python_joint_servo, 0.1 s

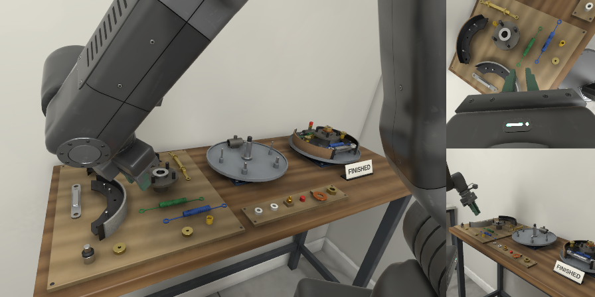R joints -87 37 104 -42 47 141, 242 436 110, 49 -2 -87, -34 -93 -17, 20. Torso joints 495. Base. Camera -142 242 386, 90 9 -43, 15 -99 9
arm.servo_j([-1.517, 0.647, 1.810, -0.734, 0.827, 2.457])
arm.gripper.move(0.020)
torso.move(0.495)
base.move(0.000, 0.000, 0.000)

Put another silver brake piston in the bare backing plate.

arm.servo_j([-1.702, 0.774, 1.690, -0.742, 1.062, 2.513])
